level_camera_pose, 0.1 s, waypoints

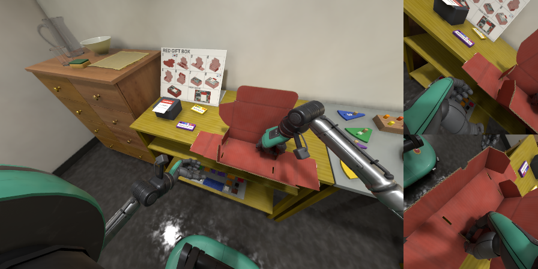R 265 461 305, 52 85 5, -81 48 34, 25, tips 16 40 124, 21 55 123, 3 105 124, -12 107 122, -28 104 102. L -45 492 256, 87 47 11, 30 -35 -89, 64, tips 15 -8 125, 21 -86 125, 4 -87 125, -13 -87 121, -28 -89 109. Base. Camera 1222, -6 74 67, 100 8 0
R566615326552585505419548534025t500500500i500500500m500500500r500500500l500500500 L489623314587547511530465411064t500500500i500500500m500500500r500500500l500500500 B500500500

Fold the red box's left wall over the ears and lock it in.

R567618326555584503420551532011t496522491i500493498m500507500l500499500 L490627314589543517535462414064i500499500
